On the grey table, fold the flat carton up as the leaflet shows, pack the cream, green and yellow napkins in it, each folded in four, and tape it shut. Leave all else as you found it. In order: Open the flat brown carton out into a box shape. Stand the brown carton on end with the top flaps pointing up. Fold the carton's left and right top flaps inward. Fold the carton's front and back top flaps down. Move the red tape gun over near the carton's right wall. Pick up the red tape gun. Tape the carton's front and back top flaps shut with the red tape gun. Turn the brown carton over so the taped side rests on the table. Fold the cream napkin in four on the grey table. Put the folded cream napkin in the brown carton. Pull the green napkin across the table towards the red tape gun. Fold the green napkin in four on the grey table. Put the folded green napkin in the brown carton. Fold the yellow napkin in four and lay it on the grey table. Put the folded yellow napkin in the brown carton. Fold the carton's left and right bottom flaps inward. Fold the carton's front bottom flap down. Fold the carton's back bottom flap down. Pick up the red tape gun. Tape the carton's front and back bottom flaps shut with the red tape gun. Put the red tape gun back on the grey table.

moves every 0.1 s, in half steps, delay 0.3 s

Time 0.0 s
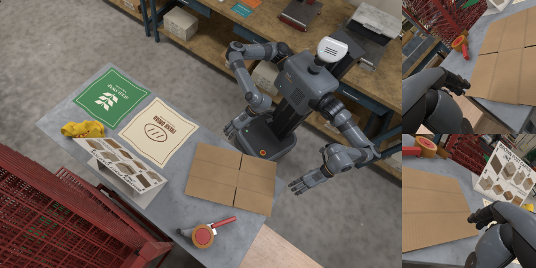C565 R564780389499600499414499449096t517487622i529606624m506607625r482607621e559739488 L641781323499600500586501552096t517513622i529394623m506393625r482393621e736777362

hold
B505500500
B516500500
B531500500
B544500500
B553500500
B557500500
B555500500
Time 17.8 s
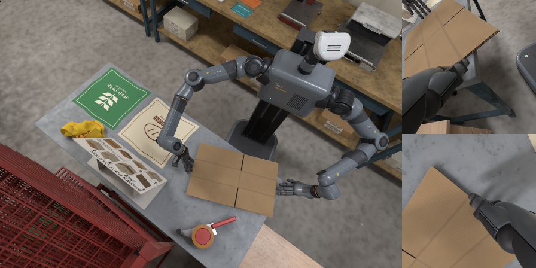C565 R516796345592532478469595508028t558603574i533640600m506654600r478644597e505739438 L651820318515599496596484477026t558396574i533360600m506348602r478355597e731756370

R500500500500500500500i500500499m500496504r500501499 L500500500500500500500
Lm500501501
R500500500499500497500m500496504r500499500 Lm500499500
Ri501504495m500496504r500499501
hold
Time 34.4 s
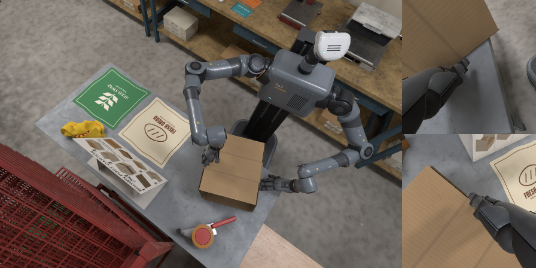C565 R537757341568572484430570517028t558603574i533643596m506653601r478644597e504715431 L625820324516599496596484478027t558396574i533360600m506346601r478355597e717766362

R485500504499500497500
R491502503499500497500 Lm499500499
R494500501 Lm499500499
Lm499500499
Lm499500500
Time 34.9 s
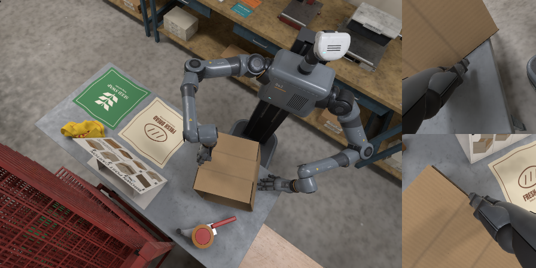C565 R532757342569570483432571516028t558603574i533643596m506653601r478644597e504716433 L625820324516599496596484478027t558396574i533360600m506346601r478355597e717766362

Lm500501501
hold
R503500499 Li500501500
R508502498 Li500497496m500501502
R512502496501500503500i500499501 L500502500m500501502
R514502497r500499501 L500502500502500501500
R514502497m500500501
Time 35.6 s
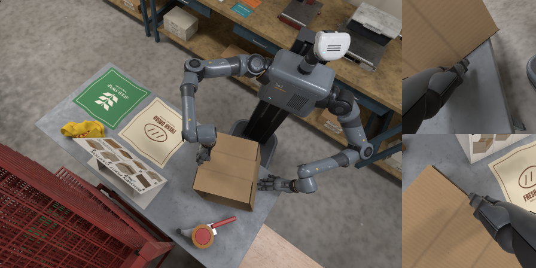C565 R532757342570570483432572516029t558603574i533643596m506653601r478644596e503716434 L625820324516599496596484478026t558396574i533362602m506347601r478355597e717766362

R512502496500500500500i500499502r500501500 L503502499
R512504496502500501500 L503502499499500502500i500501500
R512504496r500500501 L500502500i500497496
R514504497500500500500i500499501m500499501 L500504500
R514504497i500498502
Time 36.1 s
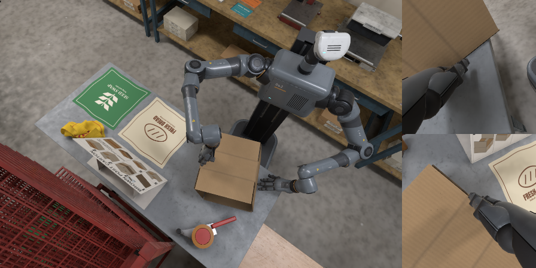C565 R535757341567572484430569517030t558603574i533644595m506654600r478645596e504715431 L625821324514599497596485478026t558396574i533361601m506347601r478355597e718766363

R512506496i500499501r500500501 L500502500502500501500
R512506496501500498500m500499501 L500502500
R515506496i500498502 Li500501500
R515506496m500499501r500499502 L501502498500500500500i500497496m500501500
R514506497499500497500r500499500
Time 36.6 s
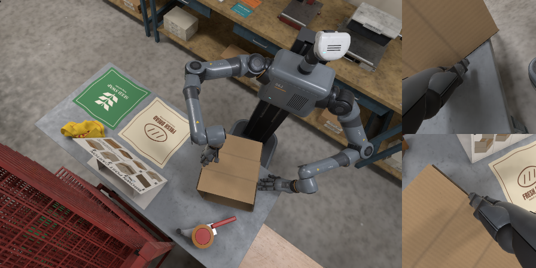C565 R538757341566574484428568517029t558603574i533644595m506653601r478645596e504715430 L625821324513599497597487478026t558396574i533360600m506347602r478355597e718766363

R512502496500500500500i500498502r500502498 L500502500502500501500
R512500496r500500499
R512500496500500500500 L500502500499500502500i500501500m499500500
R512502496499500502500r500499501
R511502498 Li500497496
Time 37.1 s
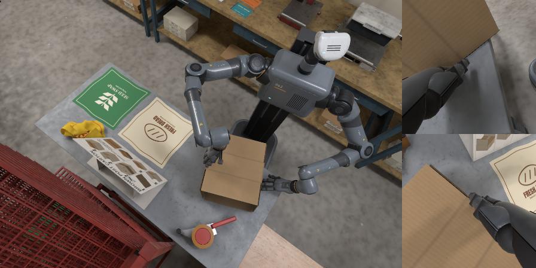C565 R541758340565574485428567517028t558603574i533642597m506652602r478645596e505716428 L625821324512599498597488478026t558396574i533360600m506348601r478355597e718766363

R511500498 L500502500502500501500
R512500496502500501500 Li501495493m500500501
R512502496i500500501
R512502496501500503500
R511502498501500503500i500500501 L500502500499500502500
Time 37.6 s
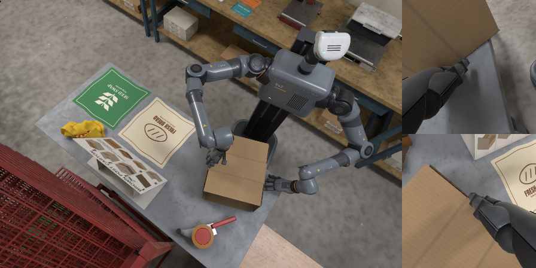C565 R544758339564575485427566517028t558603574i533642597m506652602r478644597e505716426 L625822324511599498597489478026t558396574i533360600m506348601r478355597e718766364

R511502498 Li500501500
R511500498502500501500
R512500496501500503500i500500499 L500502500502502501500i500497496
R512502496i500499500
R514502497i500501499 L500502500
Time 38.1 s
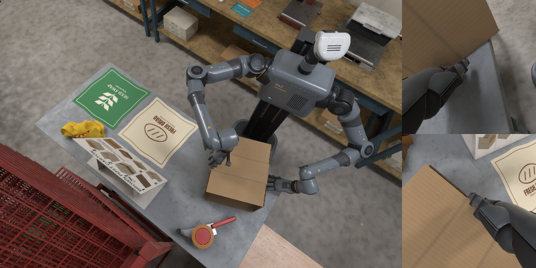C565 R547758338563577485426564518028t558603574i533642598m506652602r478644597e506716424 L625822324509600497597490478025t558396574i533362602m506348602r478355597e719766364

R511500498501500503500 L500502500500500500500
R511500498i500502497 Lm500499499
R511500498i500501497 L502502501500500500500i500501500
R512502496502500501500i500500498 Li500497496
R512502496501500503500i500501497 L499502502501500503500
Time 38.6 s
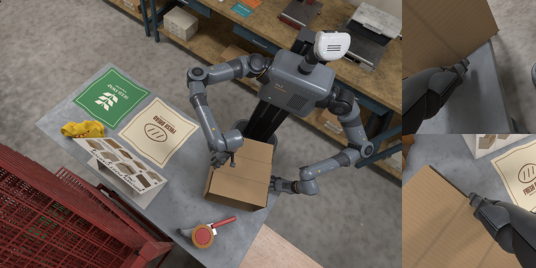C565 R550759337561578485424562518028t558603574i533643597m506652602r478644597e507715421 L625822324508600498597492477026t558396574i533360600m506348602r478355597e719767364

R512500496i500501496
R511500498i500502495 L500502500
R511502498501500503500i500502495 L500502500500500500500i500501500
R511502498i500500497 Li500497496
R511502498i500499502 L500502500m500499499
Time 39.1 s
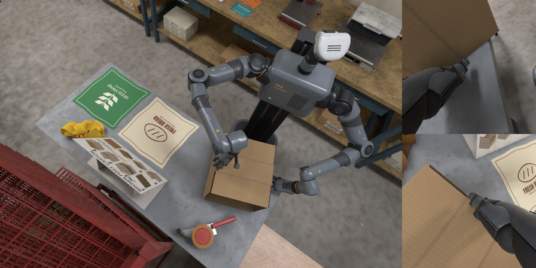C565 R553759337560579486423561519028t558603574i533643595m506652602r478644597e508715419 L625823324506600498597493477026t558396574i533360600m506347602r478355597e719767365

R511502498502500501500i500498503 L500502500500500500500
R511502498501500503500i500499503 L500502500501500503500m500499498
R511502498501500503500 Li500501500
R512502496i500499502 L500502500i500497496
R512502496501500503500i500499502
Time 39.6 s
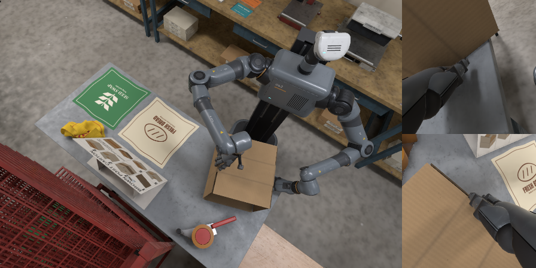C565 R556760336558581486422559519028t558603574i533643595m506652602r478645597e509715417 L626823324505600499597495478026t558396574i533360600m506347602r478355597e719767366

R511502498i500499502 L500502500500500500500m499500500
R511502498i500499502
R511504498502500501500 L499502502502500501500
R512504496501500503500 Li500501500m500501501
R512504496 L500502500
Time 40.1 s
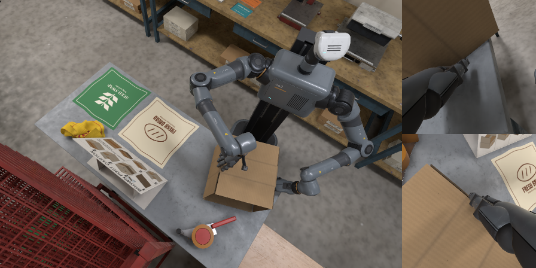C565 R559760335556582486421558519028t558603574i533643596m506652602r478644597e510715414 L625824324504600499597496478026t558396574i533360600m506347601r478355597e720767366

R511504498 L501502498499500502500i500497496m500501501
R511502498501500503500 Li501495494
R511502498 L500502500i501495493m500501502
R512504496502500501500 L500502500500500500500i500496495
R511504498502500501500 Li500501500m499500501
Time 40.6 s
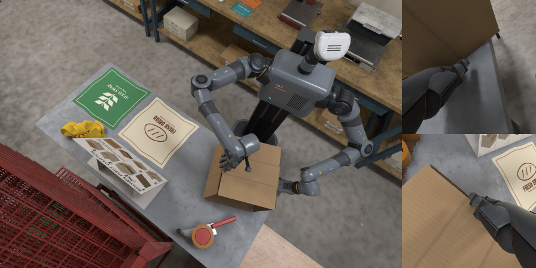C565 R562761335554583487419556519028t558603574i533643596m506652602r478644597e512715411 L625824324502600499597497478026t558396574i533361601m506348601r478355597e720767366

R511504498501500503500 L500502500m499499500
R511504498 L500502500502500501500
R509504497 Li501495494m499501501
R509504497501500503500 L500504500500500500500m499503504
R511504498 Li501495493m499499498
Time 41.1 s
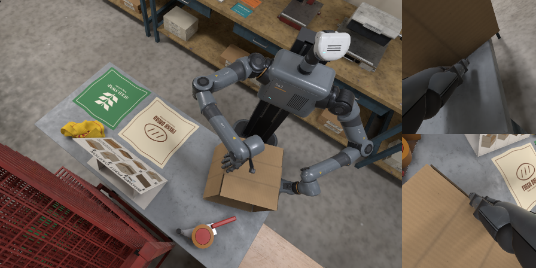C565 R565762334553584487418554520028t558603574i533643596m506652602r478644597e513716409 L625824324501600500597499478025t558396574i533362602m506348603r478355597e720767367

R511504498 Li500500499
R511504498 Lm499498497
R509504497 L499502502500500500500
R509502497 Li501496495
R511502498 Li501495494
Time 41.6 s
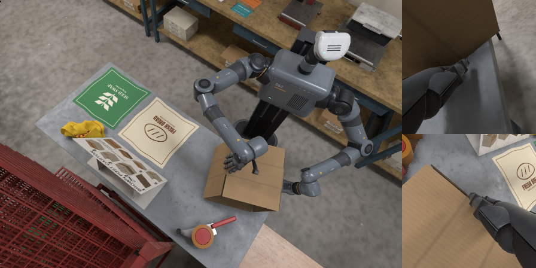C565 R568764333552585488418553520028t558603574i533643596m506652602r478644597e515716407 L625825324501600500597499478026t558396574i533361601m506347601r478355597e720767367

R511504498 Li501495493
R511504498501500503500 L500500500i500497496
R511504498 Li500500499m499500499
R511504498
R511504498 Li500501500
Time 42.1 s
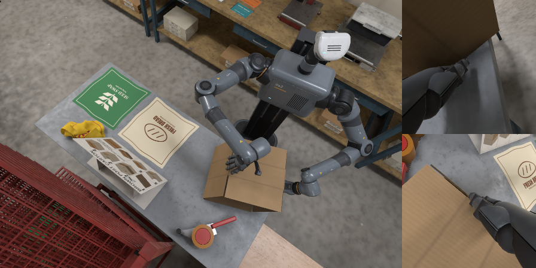C565 R571765333551585488417552520028t558603574i533643596m506652602r478644597e516716405 L625825324500600500597500478027t558396574i533359598m506347601r478355597e720768367

R511504498 L500502500500500500500i500497496m499501501
R511504498 Li501496495
R509504497 Li501496494
R509504497 L500500500500500500500i501496494
R511506498i500499500 Li500500499
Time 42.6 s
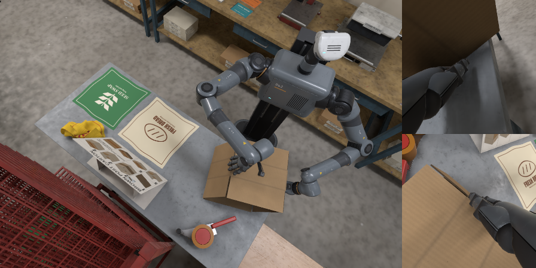C565 R574766332550585488417552520028t558603574i533643596m506652602r478644597e518717403 L625825324500600500597500478026t558396574i533360600m506347601r478355597e720768367

R511506498
R509504497i500499500 Li500501500m499500501
R509504497 Li500496495m499500501
R511506498 L500500500500500500500i501496494m499500501
R511506498i500501500 Li501495493m499499499
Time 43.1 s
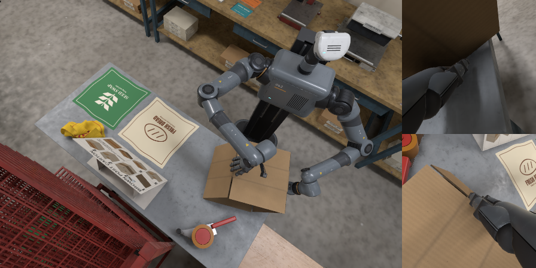C565 R576767331550585488417552520028t558603574i533642596m506653602r478644597e519717401 L625825324500600500597500478025t558396574i533361601m506348601r478355597e720768367

R509506497m500501500 L500502500i500500499m499499499
R509506497i500500501 Lm499499499
R511506498 Lm499499499
R511506498 Li501496495m499499499
R509506497m500501499 Li501495494m499499498
